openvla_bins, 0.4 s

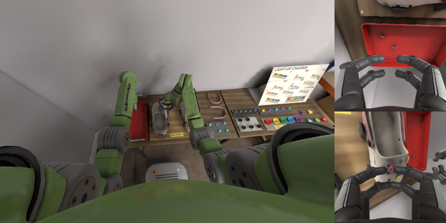R -24 -33 783, -49 52 70, -87 -28 -41, 13, tips 19 -13 131, 18 15 131, -18 6 131, -18 -6 131. L -237 -38 788, -14 51 85, 9 86 -50, 22, tips 19 19 131, 18 -19 130, -18 -19 131, -18 19 131. Base. Head -5 60. Camera 778, 0 -50 -87

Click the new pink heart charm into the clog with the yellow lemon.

136 127 129 128 129 130 0 128 128 128 128 128 128 128 128 128 128 128 128 135 125 129 128 128 129 44 128 128 128 128 128 128 128 128 128 128 128 128 127 132 131 128 128
